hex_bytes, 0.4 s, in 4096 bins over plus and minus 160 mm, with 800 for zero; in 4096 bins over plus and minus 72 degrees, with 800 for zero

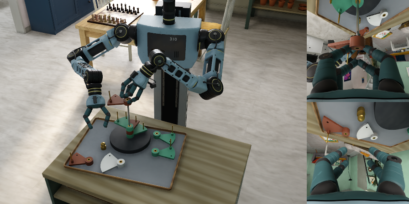R -254 934 1102, 11 71 -70, 99 0 15, 48, tips 19 -32 131, 19 33 131, -19 32 131, -19 -32 131. L -131 825 1161, -65 71 -29, 40 0 -91, 26, tips 19 19 130, 19 -22 131, -19 -5 125, -19 5 126. Base. Camera 1889, -1 59 81, 100 1 0

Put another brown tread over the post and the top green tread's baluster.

80080080080080080091B8008008008008008008008008008008008008618058418137C2802E78800800800800800800800800800800800800800800800
